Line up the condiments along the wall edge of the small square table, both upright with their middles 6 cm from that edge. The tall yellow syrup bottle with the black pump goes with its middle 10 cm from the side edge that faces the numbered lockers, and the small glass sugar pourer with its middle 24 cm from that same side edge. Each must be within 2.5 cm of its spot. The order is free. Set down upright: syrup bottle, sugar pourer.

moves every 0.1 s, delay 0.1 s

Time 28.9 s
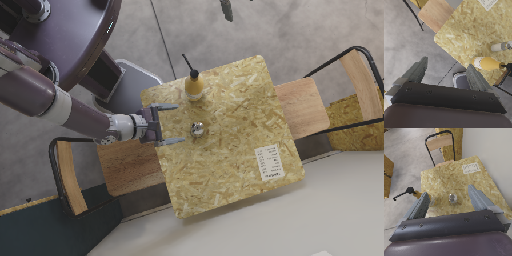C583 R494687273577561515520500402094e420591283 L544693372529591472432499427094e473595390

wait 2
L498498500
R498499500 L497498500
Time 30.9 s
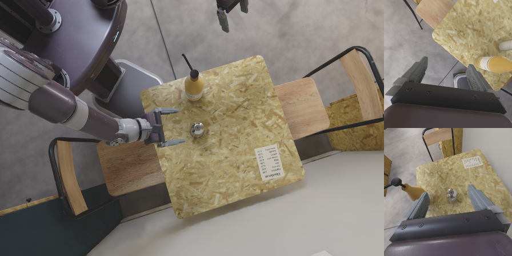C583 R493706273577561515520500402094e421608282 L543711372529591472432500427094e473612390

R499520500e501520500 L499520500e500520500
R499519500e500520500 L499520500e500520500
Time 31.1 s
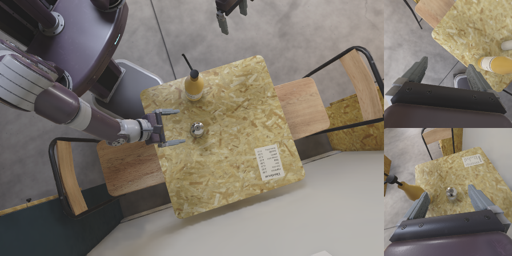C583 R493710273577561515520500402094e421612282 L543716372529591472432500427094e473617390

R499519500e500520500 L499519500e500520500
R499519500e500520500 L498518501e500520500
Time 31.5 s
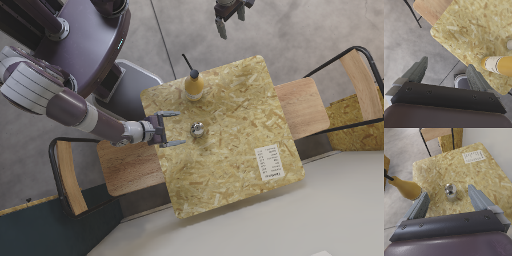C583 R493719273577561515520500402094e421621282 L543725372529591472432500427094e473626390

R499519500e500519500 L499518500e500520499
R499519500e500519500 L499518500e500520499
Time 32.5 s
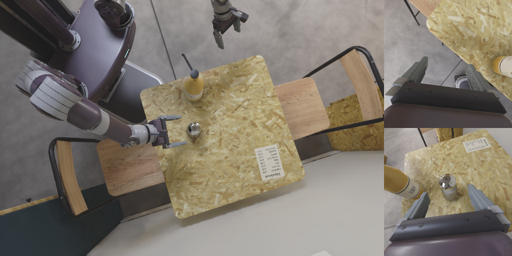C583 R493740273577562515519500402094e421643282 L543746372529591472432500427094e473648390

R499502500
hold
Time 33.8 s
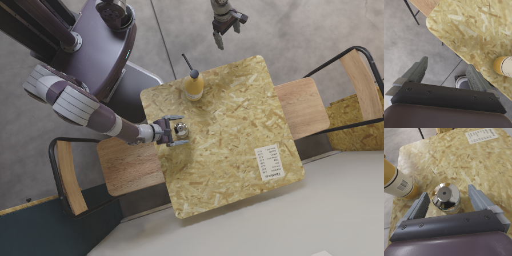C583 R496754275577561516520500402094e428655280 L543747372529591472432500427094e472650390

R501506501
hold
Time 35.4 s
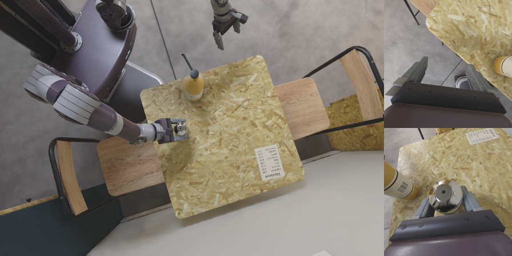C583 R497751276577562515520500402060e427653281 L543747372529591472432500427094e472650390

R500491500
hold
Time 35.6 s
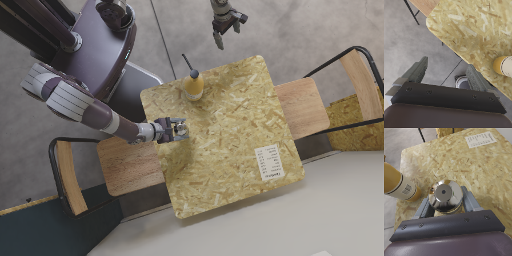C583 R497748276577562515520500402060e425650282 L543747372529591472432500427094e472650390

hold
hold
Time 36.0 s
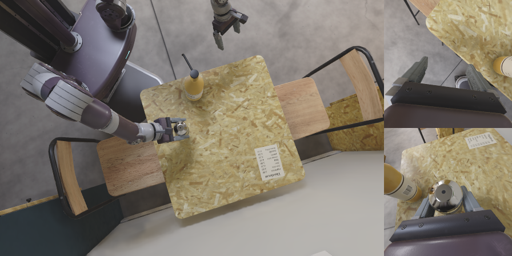C583 R497747275577562515519500402060e425650283 L543747372529591472432500427094e472650390

R519498480500504500500
R525498473500506500500
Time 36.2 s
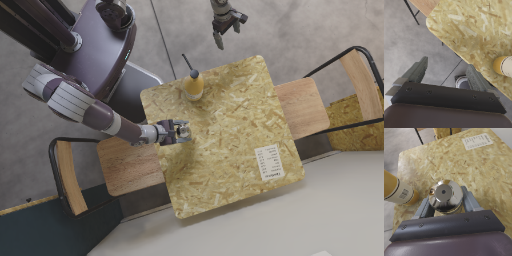C583 R501747272577562513517500401060e426651282 L543747372529591472432500427094e472650390

R530498467500509500500
R533498464499511499500
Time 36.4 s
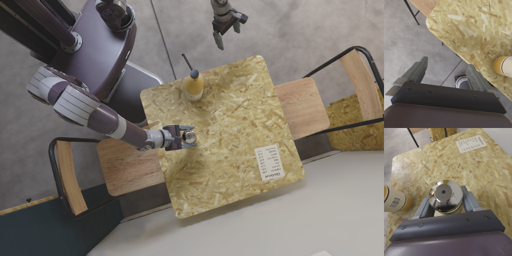C583 R507748266578562510512501401060e429653280 L543747372529591472432500427094e472650390

R534498462499512499500
R533497460500512500500
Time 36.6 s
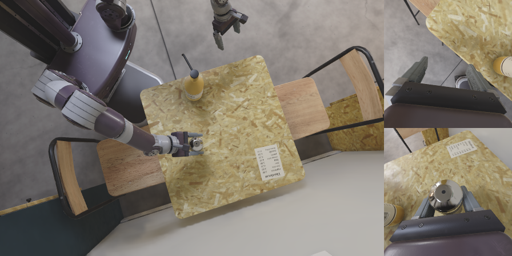C583 R515748257579562503504500400060e432656278 L543747372529591472432500427094e472650390

R530497458500513500500
R529497456499514499500
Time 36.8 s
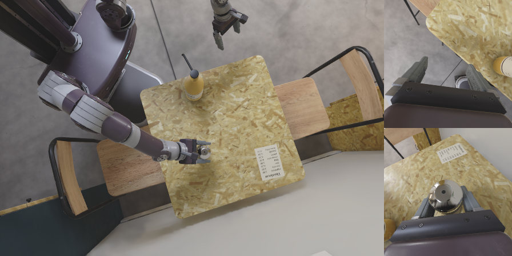C583 R522748248578562496495500400060e436660276 L543747372529591472432500427094e472650390

R526497455499513499500
R524496455499513499500
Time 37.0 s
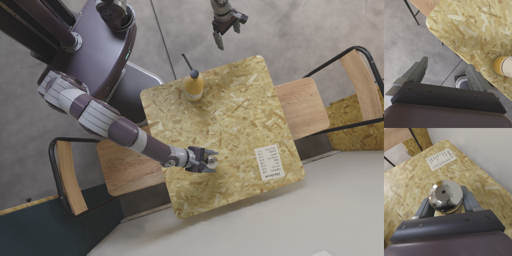C583 R529748239577562488485500401060e439664273 L543747372530591472432500427094e472650390

R521496455500512499500
R519496457500511500500
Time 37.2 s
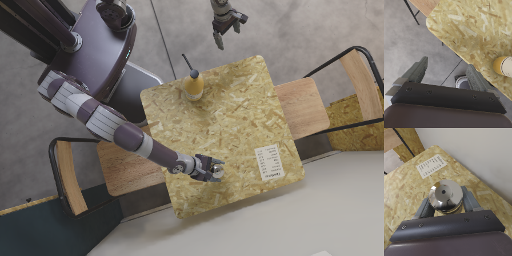C583 R534748229576562481476500403060e442669271 L543747372530591472432500427094e472650390

R518498459499510500500
R517500461499509499500
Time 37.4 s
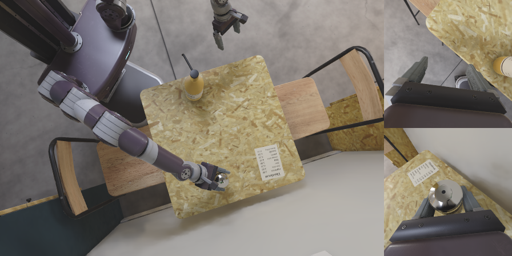C583 R538748220574563476469500405060e445674267 L543747372530591472432500427094e472650390

R515504465499507498500
R511510472499506499500
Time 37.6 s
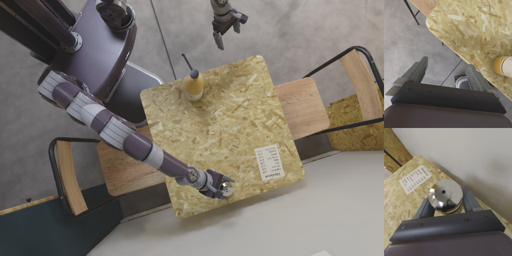C583 R542749212573562471463500407060e447682265 L543747372529591472432500427094e472650390

R507514481
R502512491500502499500
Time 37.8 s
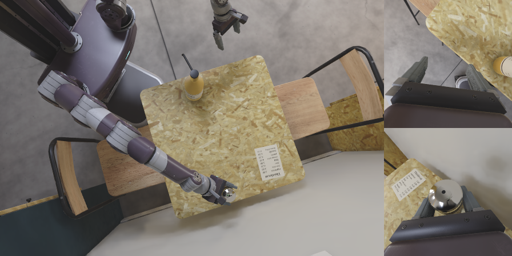C583 R544753206572562469460500408060e449691262 L543747371529591472432500427094e472650390

R499509498
R498508501
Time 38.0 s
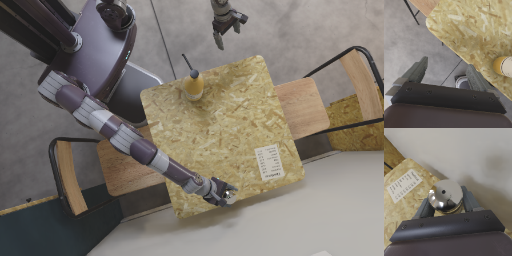C583 R545756205572562468459500409060e449697261 L543747371529591472432500427094e472650390

R498505501
R498502501
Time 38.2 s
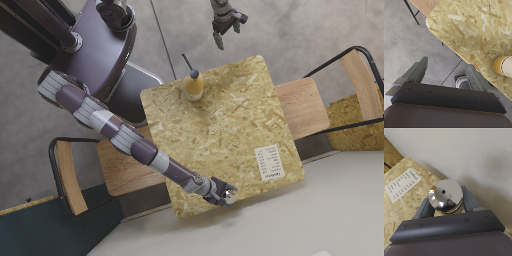C583 R545757205572562468459500409060e449699261 L543747372529591472432500427094e472650390

hold
hold
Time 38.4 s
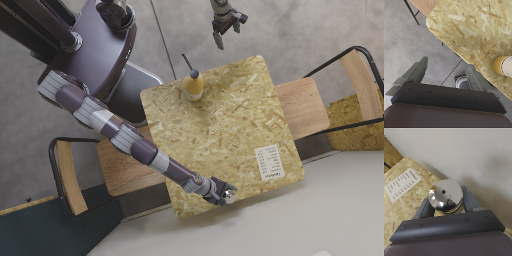C583 R545757205572561468459500409060e449699261 L543747372529591472432500427094e472650390

R498501501500500500534
hold
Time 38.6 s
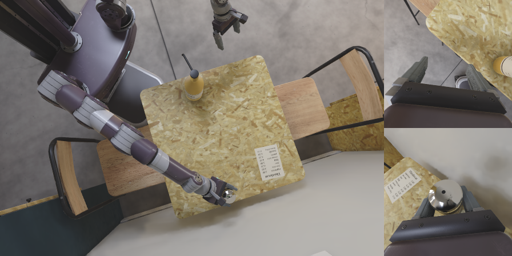C583 R545758205572561467459500409061e449699261 L543747372529591472432500427094e472650390

hold
hold
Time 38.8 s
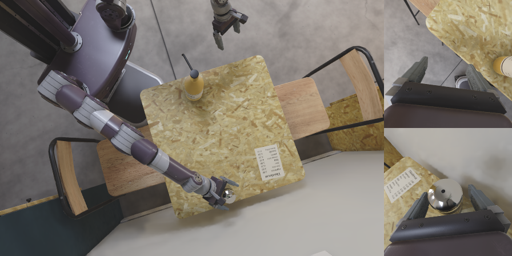C583 R545758205572561467459500409094e449700261 L543747372529591472432500427094e472650390

R496496502
R489490505
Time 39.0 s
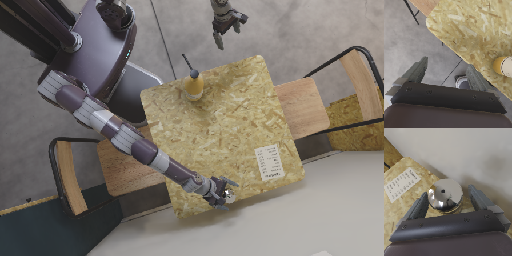C583 R545758205572561467459500409094e449700261 L543747372529591472432500427094e472650390

R481483509
R472477512
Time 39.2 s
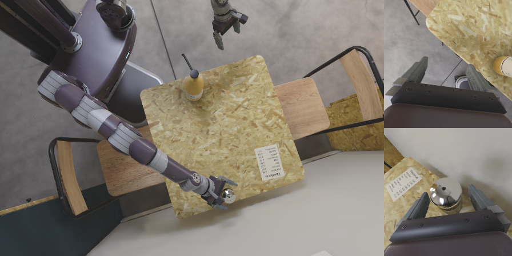C583 R543755206572561468459500409094e449695262 L543747372529591472432500427094e472650390

R466474515500499501500
R461473522501494503500
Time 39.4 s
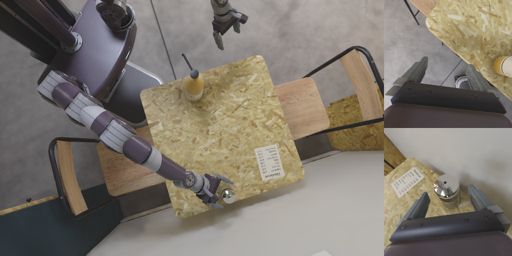C583 R537750209572561468459500409094e446684263 L543747372529591472432500427094e472650390

R460475531502489504500
R463484541503485504500
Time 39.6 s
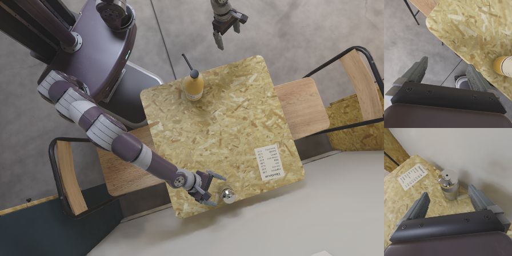C583 R529744214573563472464499407094e441673264 L543747372529592472432500427094e472650390

R467493549503484504500
R472500552503485503500
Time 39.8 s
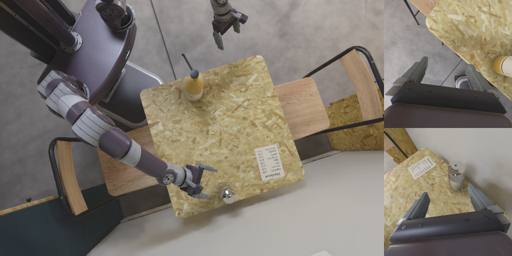C583 R521741223574565481475500403094e436663267 L543747372529591472432500427094e472650390

R476504554503486502500e486486516 Le501499500
R477505555503486501500
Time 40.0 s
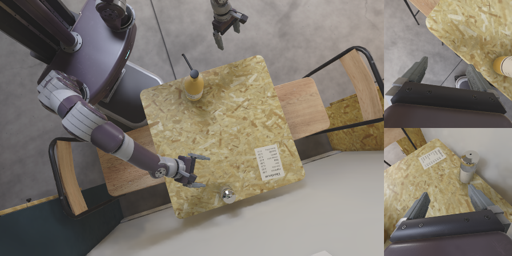C583 R516741234574567490485501401094e432658270 L543747372529591472432500427094e472650390

R477505555503487500500
R476503554503487499500
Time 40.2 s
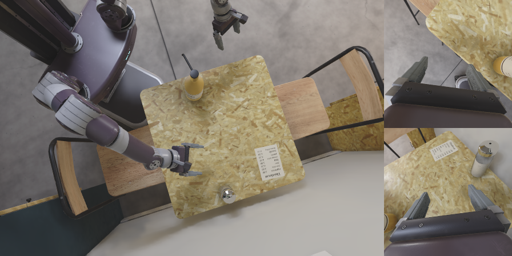C583 R511743246574567498495503400094e429655274 L543747372529592472432500427094e473650390

R474503554502486498500
R474504553501486498500
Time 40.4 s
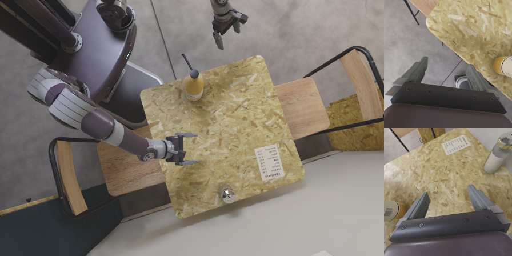C583 R506743258575566506504504400094e426653278 L543747372529591472432500427094e473650390

R473505552501487498500
R473505552501488497500
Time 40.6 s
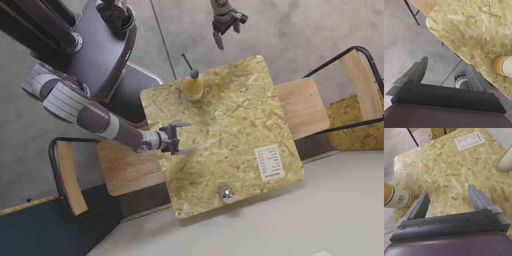C583 R500744269575565513514504401094e423651281 L543747372529591472432500427094e473650390

R474504553500488497500
R478503554500489496500
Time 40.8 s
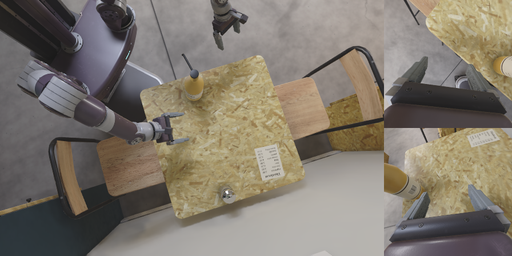C583 R494746280575563519522503403094e421650285 L543747372529592472432500427094e473650390

R482501555501491495500
R487499554501493494500
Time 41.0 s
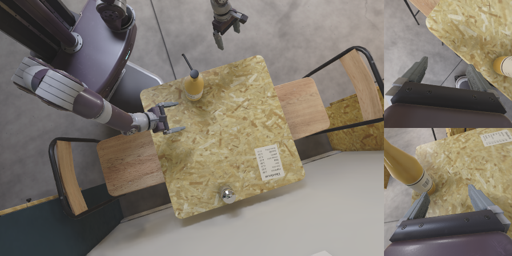C583 R490746292576560525529502404094e419649289 L543747372529591472432500427094e473650390

R490496551501494493500
R493495541501495494500
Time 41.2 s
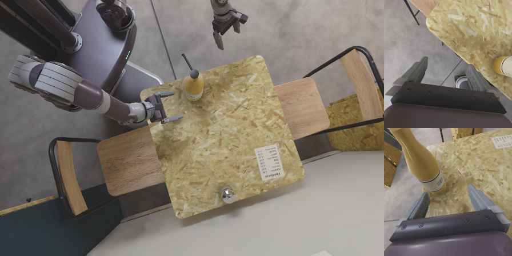C583 R488746303577557528533501406094e418649294 L543747372529591472432500427094e473650390

R495496528501497495500 L499499500
R497498516
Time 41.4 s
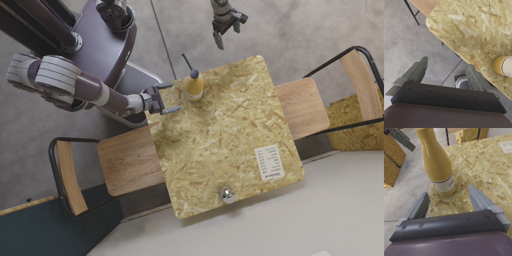C583 R487745311579554530536500407094e417649298 L543747372529591472432500427094e473650390

hold
hold
